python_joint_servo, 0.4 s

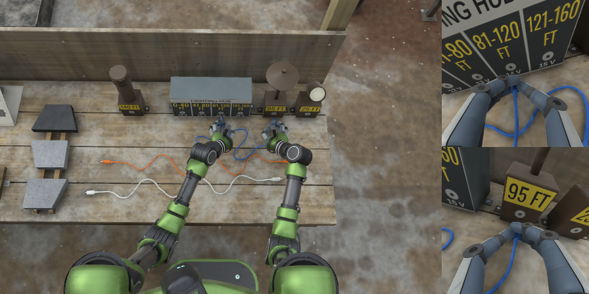R joints 13 13 89 46 -74 33, 715 -260 49, 87 -1 -50, 18 -93 33, 0, tips 0 -11 144, 12 0 144, -12 14 146. L joints -24 18 81 25 -51 64, 716 -49 50, 86 0 -50, -19 -93 -33, 1, tips 0 11 145, 12 -1 144, -12 -13 147. Torso joints 568. Base. Camera 64 -35 1485, 36 -1 -93, 0 -100 1
right.servo_j([0.223, 0.225, 1.551, 0.811, -1.291, 0.579])
right.gripper.move(0.000)
right.move_thumb(0.000, -0.011, 0.144)
right.move_index(0.012, 0.000, 0.144)
right.move_middle(-0.012, 0.014, 0.146)
left.servo_j([-0.421, 0.320, 1.421, 0.431, -0.894, 1.123])
left.gripper.move(0.001)
left.move_thumb(0.000, 0.011, 0.145)
left.move_index(0.012, -0.001, 0.144)
left.move_middle(-0.012, -0.013, 0.147)
torso.move(0.568)
base.move(0.000, 0.000, 0.000)

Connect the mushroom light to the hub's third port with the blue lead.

right.servo_j([0.218, 0.245, 1.529, 0.804, -1.290, 0.592])
right.move_thumb(0.000, -0.001, 0.140)
right.move_index(0.012, -0.003, 0.142)
right.move_middle(-0.012, 0.001, 0.141)
left.servo_j([-0.422, 0.327, 1.400, 0.422, -0.860, 1.120])
left.gripper.move(0.000)
left.move_thumb(0.000, 0.000, 0.141)
left.move_index(0.012, 0.002, 0.142)
left.move_middle(-0.012, 0.002, 0.140)
